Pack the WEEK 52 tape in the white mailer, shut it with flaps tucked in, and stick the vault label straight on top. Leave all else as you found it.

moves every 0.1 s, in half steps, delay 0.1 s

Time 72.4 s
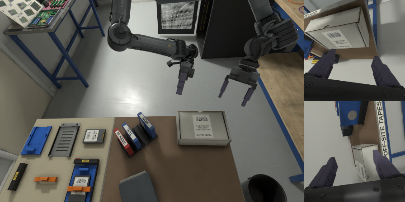C555 R521649365469530410501595531080e456596401 L570638339467576444586500449080e632616433

hold
hold
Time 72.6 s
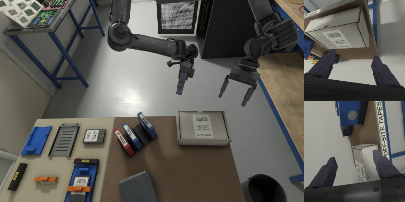C555 R521649365469530410501595531080e456596401 L570638339467576444586500449080e632616433

done
